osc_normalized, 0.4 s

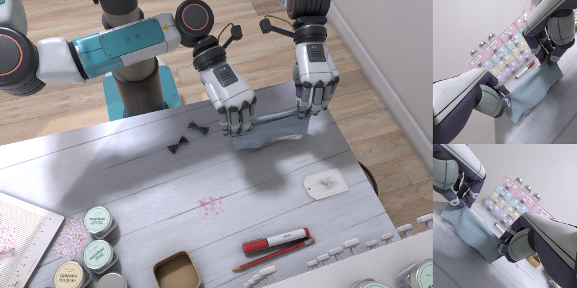R 513 180 841, 40 11 -91, 88 23 41, 0, tips 16 40 122, 22 53 120, 4 51 124, -13 48 119, -28 50 106. L 507 313 841, 41 -8 -91, -89 18 -42, 0, tips 17 -46 119, 22 -60 122, 4 -57 122, -12 -54 120, -28 -56 107. Camera 823 -4 1405, -45 18 -88, 30 95 5

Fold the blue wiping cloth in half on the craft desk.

[-0.237, -0.002, -0.174, 0.008, -0.056, 0.000, 1.00, 0.000, 0.000, 0.000, 0.000, 0.000, 0.000, 0.000, 0.000, 0.000, 0.000, 0.000, 0.000, 0.000, 0.000, 0.000, -0.232, -0.002, -0.166, -0.010, -0.036, -0.001, 1.00, 0.000, 0.000, 0.000, 0.000, 0.000, 0.000, 0.000, 0.000, 0.000, 0.000, 0.000, 0.000, 0.000, 0.000, 0.000]
